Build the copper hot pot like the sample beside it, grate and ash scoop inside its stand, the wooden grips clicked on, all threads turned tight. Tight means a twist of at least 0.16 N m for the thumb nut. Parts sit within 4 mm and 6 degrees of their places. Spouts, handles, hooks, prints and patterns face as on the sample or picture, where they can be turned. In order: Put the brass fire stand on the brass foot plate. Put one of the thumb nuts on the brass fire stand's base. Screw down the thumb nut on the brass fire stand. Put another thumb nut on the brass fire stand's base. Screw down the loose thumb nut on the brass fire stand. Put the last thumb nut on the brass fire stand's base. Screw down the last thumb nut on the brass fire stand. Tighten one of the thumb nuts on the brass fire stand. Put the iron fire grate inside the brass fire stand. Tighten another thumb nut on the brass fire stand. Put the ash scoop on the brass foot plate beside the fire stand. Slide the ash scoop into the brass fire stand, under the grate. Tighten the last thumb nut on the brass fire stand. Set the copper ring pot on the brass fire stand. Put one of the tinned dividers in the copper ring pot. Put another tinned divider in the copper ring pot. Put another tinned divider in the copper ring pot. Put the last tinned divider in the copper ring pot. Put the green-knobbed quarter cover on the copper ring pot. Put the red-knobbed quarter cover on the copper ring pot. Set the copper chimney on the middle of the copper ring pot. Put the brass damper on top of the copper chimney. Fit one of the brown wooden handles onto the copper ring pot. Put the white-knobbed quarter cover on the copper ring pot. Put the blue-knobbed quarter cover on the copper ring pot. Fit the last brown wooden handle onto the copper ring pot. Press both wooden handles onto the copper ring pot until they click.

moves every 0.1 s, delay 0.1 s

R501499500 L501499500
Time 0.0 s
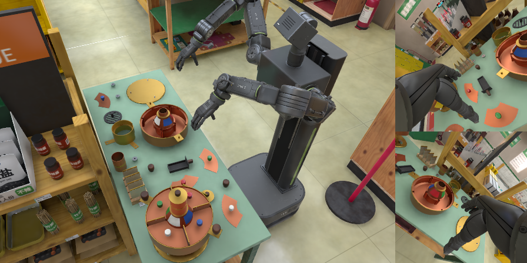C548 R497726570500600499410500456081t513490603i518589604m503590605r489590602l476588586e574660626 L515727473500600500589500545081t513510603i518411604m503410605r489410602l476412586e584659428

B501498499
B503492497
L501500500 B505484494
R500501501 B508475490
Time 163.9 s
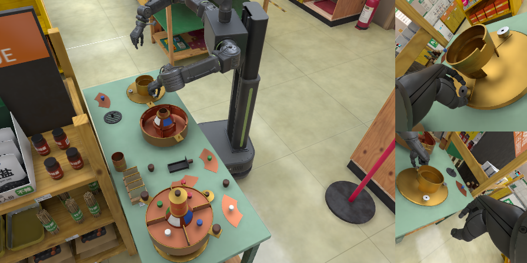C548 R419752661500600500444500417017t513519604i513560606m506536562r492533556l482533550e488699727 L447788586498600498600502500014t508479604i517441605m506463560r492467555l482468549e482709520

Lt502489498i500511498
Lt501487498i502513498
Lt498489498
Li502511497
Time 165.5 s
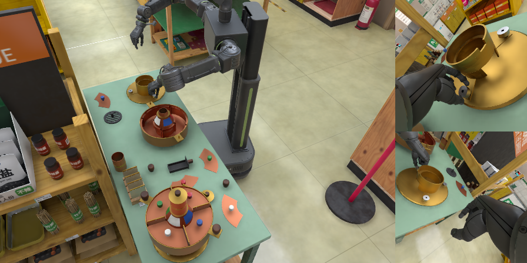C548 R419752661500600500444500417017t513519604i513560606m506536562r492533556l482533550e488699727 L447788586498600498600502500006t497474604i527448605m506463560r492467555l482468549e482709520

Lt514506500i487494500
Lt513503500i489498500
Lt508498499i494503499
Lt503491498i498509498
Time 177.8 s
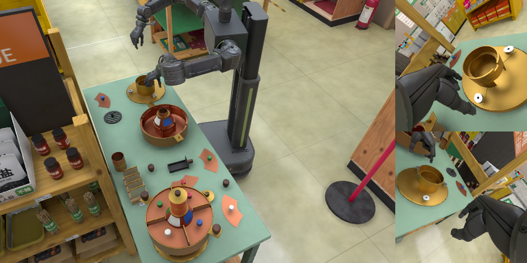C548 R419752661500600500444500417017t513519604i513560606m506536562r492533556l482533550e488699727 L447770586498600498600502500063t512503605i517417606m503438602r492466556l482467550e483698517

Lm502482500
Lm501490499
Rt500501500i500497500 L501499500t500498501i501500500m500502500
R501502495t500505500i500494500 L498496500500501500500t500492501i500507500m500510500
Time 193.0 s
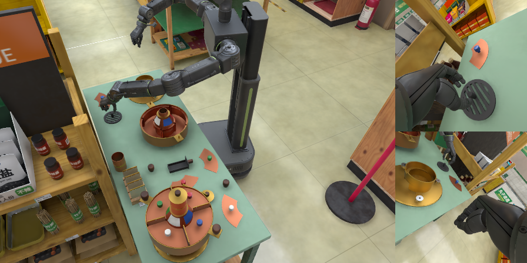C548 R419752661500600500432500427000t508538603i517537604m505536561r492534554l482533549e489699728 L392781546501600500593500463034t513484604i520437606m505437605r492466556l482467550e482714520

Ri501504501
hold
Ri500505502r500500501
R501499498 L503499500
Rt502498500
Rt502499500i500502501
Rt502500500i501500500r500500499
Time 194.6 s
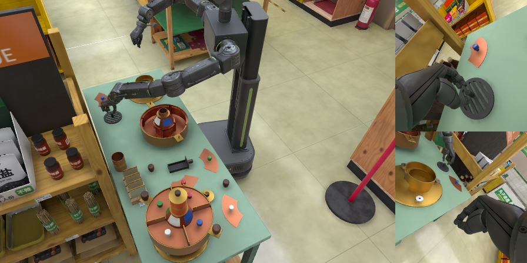C548 R419752660500600500432500427000t508539602i518538604m505537558r492534551l482533546e489699727 L392784546501600500593499463020t513476604i519445605m505442605r492466555l482467550e482716521

L501512499t500493498i500503499m500504499r500500499l500500499
L502509500t499505501i500497500m500499501r500500501l500500501
L502505500
hold
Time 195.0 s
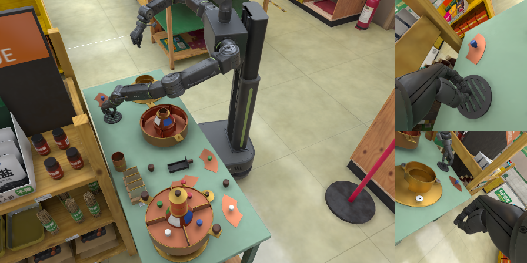C548 R419752660500600500432500427000t508539602i518538604m505537558r492534551l482533546e489699727 L392787546501600500593499463017t513475604i520445605m505444605r492466555l482467550e482718522

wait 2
Lt500496500i500502500m500504500
Lt500495500i500504500m500505500
Lt500495500m500506500
Lt500496500i500504500m500506500
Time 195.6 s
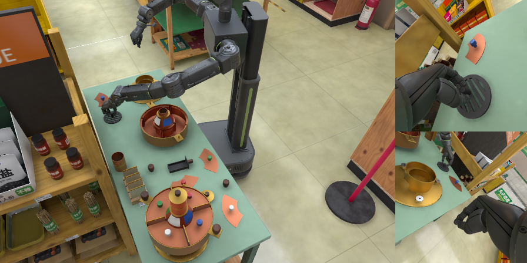C548 R419752660500600500432500427000t508539602i518538604m505537558r492534551l482533546e489699727 L392787546501600500593499463015t512474604i519446605m505447605r492466555l482467550e482719522

Lt500496500i500504500m500506500
Lt500496500i500504500m500506499
Lt500501500i500504500m500500499
Rt503500500 Lt501495499i500501500m500502499l500500499
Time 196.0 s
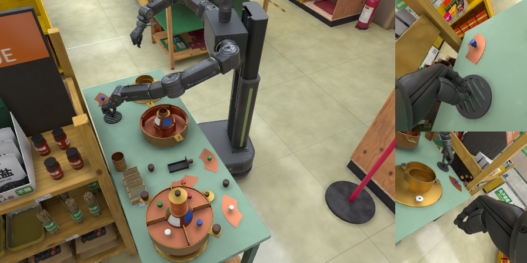C548 R419752660500600500432500427000t508539602i518538604m505537558r492534551l482533546e489699727 L392787546501600500593499463009t512472605i520450605m506452606r492466555l482467550e482719522

Lt501490497i500502499m499504498r500500498l500500498
Lt501489496m499505498l501500498
Lt501492498m500504499r500500497l501500498
Lt500494498i499503499l501500498
L501499500r500500498l500500498
Lr500500498l500500498
hold
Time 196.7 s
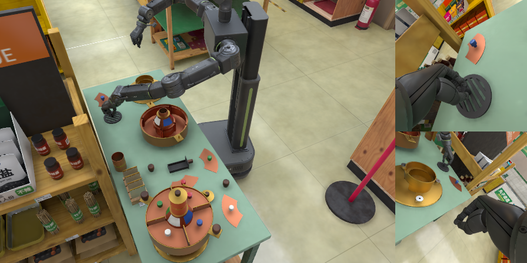C548 R419752660500600500432500427000t508539602i518538604m505537558r492534551l482533546e489699727 L392787546501600499593499463007t513471604i520450605m506453606r492466551l482467546e482719522

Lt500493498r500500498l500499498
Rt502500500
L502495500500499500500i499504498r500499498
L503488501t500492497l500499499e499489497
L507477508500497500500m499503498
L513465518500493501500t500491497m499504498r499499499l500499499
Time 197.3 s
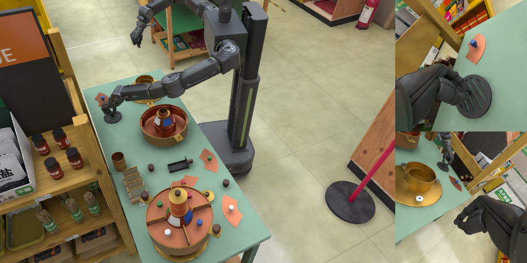C548 R419752660500600500432500427000t508539602i518538604m505537558r492534551l482533546e489699727 L392786546501600499593499464007t513470604i520450605m506453606r492466549l482466544e482716521

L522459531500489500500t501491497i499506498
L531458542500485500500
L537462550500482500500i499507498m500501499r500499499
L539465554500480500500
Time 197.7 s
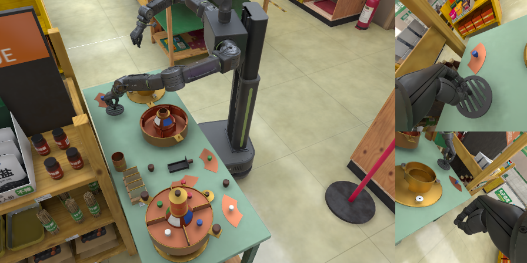C548 R419752660500600500432500427000t508539602i518538604m505537558r492534551l482533546e489699727 L399774556501600499597499475002t512467603i520450605m505456604r491465548l482465543e483700518

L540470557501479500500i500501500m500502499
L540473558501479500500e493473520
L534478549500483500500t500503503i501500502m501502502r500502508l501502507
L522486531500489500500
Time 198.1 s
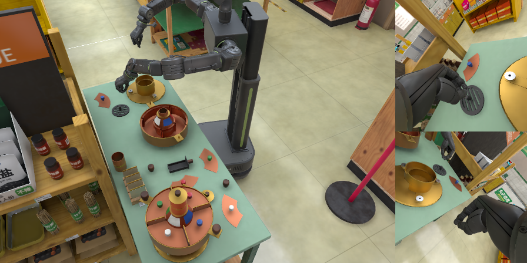C548 R419752660500600500432500427000t508539602i518538604m505537558r492534551l482533546e489699727 L410765572500600500600500495000t513463602i519454604m505456604r491464547l482465543e483692521

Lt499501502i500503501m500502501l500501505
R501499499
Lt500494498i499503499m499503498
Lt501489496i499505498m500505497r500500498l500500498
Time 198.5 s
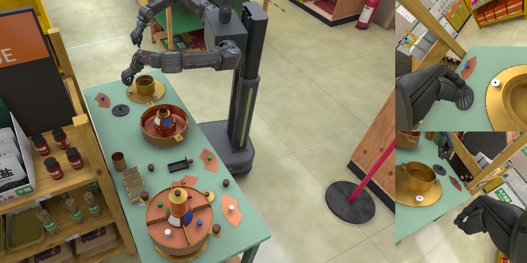C548 R419752660500600500432500427000t508539602i518538604m505537558r492534551l482533546e489699727 L415762580500600500600500505000t513466605i520455606m505458606r492466555l482467550e481688524

Lt501489496i499505498m500505497l501500498
Rt501500500 L499502496500501500500t500494498i500501499m500501499
L495506491500503500500t500505500i500494500m500493500r500500501l500500501
L488513481500506500500t499513500i501488500m500486500r500500502
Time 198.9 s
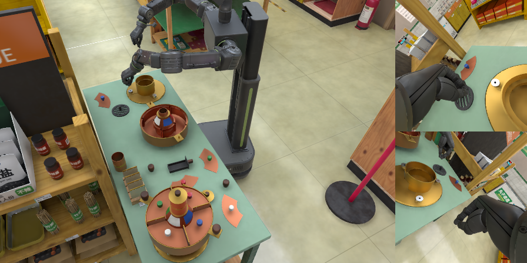C548 R419752660500600500432500427000t508539601i518538604m505537558r492534551l482533546e489699727 L415762580500600500600500505000t513463604i520456605m506458605r492466553l482467548e481689524

L481519472500509500500t499515500i500488500m500487500
L476525464500512501500l500500501
L472529460500514501500t500505500
L475530462500513501500e499523496
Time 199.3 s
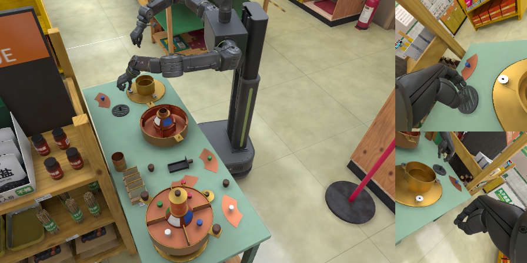C548 R419752660500600500432500427000t508539601i518538604m505537558r492534551l482533546e489699727 L410767572501600500600499496020t512477604i520444605m505444605r492466555l482467550e482693522

L478529467500511501500
L485525477500507501500
L491520485500504501500
L496513493500502501500
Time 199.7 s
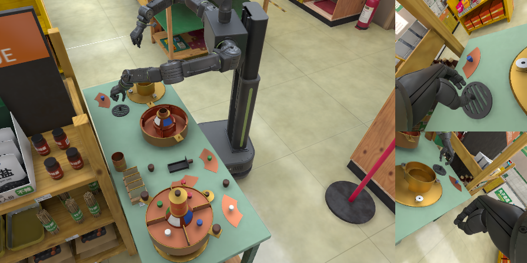C548 R419752660500600500432500427000t508539601i518538604m505537558r492534551l482533546e489699727 L402777562501600500599499483023t512478604i520443605m505443605r492466555l482467550e481700520

Rt502500500
hold
hold
L502502500
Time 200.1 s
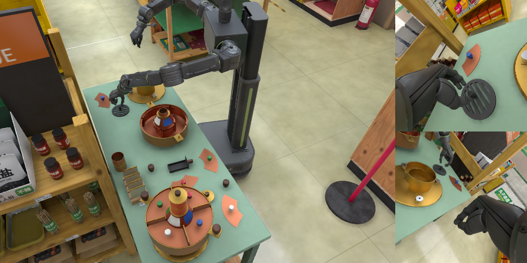C548 R419752660500600500432500427000t508539601i518538604m505537558r492534551l482533546e489699727 L400780560500600500598500481023t512478604i520443605m505443605r492466555l482467550e481703521

L502504500
L502509500
L501512499501500500500
L502514499
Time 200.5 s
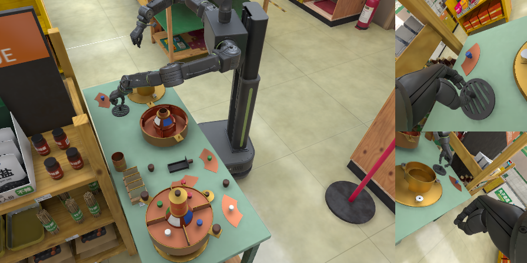C548 R419752660500600500432500427000t508539601i518538604m505537558r492534551l482533546e489699727 L400782560500600500598500481023t512478604i520443605m505443605r492466555l482467550e481703521

L501513499
L502511500
L502508500500501500500
Rt502500501
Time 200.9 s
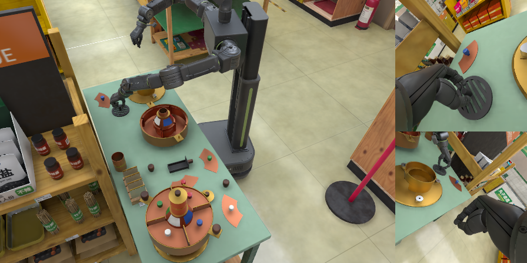C548 R419752660500600500432500427000t508539601i518538604m505537558r492534551l482533546e489699727 L400787560500600500598500481023t512478604i520443605m505443605r492466555l482467550e481707522

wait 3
Lt500498500i500502500m500502500
L501500500t500496500i500504500m500505500
hold
Lt500497500i500504500m500505500
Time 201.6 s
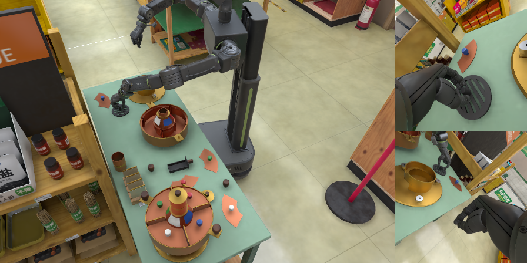C548 R419752660500600500432500427000t508539602i518538604m505537558r492534551l482533546e489699727 L400787560500600500598500480019t512477604i520445605m505446605r492466555l482467550e481707522

Lt500497500i500504500m500505500
Li500504500m500505500
Lt500497500i500504500m500505500
Lt500502500i500504500m499500500
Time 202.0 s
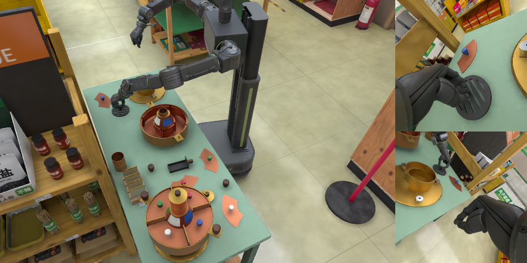C548 R419752660500600500432500427000t508539602i518538604m505537558r492534551l482533546e489699727 L400787560500600500598500480011t513474604i520450605m505451605r492466555l482467550e481708522

Li500504500m500500499
Li500505500
Lt500495499i500501499m500503499
Lt501492499i499501499m500504499r500500498l501500498
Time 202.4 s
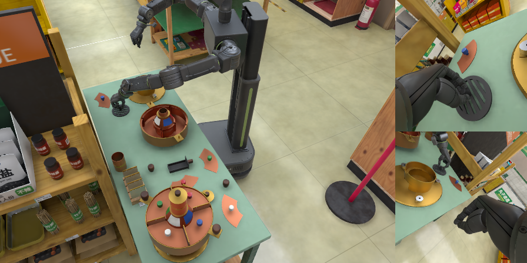C548 R419752660500600500432500427000t508539602i518538604m505537558r492534551l482533546e489699727 L400787560500600500598500480010t512476604i520454606m505452605r492466555l482467550e481708522

Lt501494499i499500499
Lt501495499i499502499r500500497
Lt500494499i499503499m500504499l500500498
Lr500500498
Lt500493498m499504498r500500498l500500498
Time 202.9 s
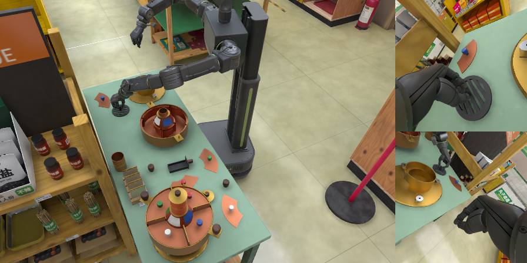C548 R419752660500600500432500427000t508539602i518538604m505537558r492534551l482533546e489699727 L400787560500600500598500480008t513474604i519453605m506454605r492466552l482467547e481708522

Li500503499r500500498l500499498
hold
L502495499
Rt503501500 L502488499r500499499l500499499
Re499500499 L503475501500499500500e501483497
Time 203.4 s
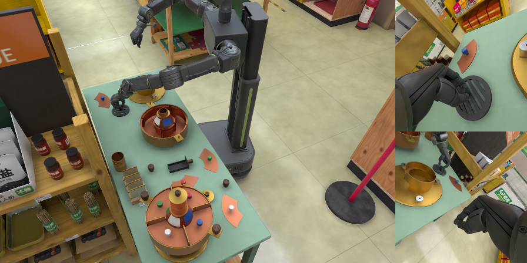C548 R419752660500600500432500427000t508539602i518538604m505537558r492534551l482533546e489699727 L400787560500600500598500480007t512473604i520453605m505454605r492466550l482466545e481707522

L504460505500498500500t500493498m500504498r500499499e503474496
Rt502500500 L510448513500495500500t500492498i499504499m500505498r500499499l500500499e504466496
L518442523500492500500t500491497i499504498r500499498e505462497
L526447535500488500500e503463503
